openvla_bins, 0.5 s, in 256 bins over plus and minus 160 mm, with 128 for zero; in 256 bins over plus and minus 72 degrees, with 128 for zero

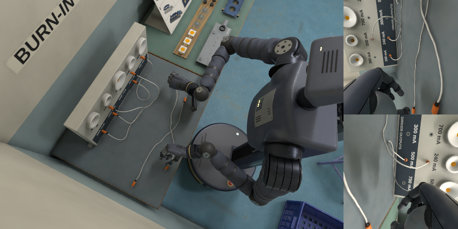R 18 -196 1160, -8 -55 83, -99 -4 -12, 13, tips 15 28 125, 16 67 125, 7 44 74, -10 41 66, -22 39 60. L -34 219 1020, -60 71 36, 72 68 -15, 12, tips 14 -27 124, 15 -66 125, 6 -43 75, -10 -40 66, -22 -39 60. Base. Camera 1105, 6 -33 -94

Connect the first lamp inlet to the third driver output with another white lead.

142 111 147 125 134 136 33 128 128 128 128 128 128 128 128 128 128 128 128 128 128 128 147 138 130 129 125 117 34 128 128 128 128 128 128 128 128 128 128 128 128 128 128 128 128 128 128
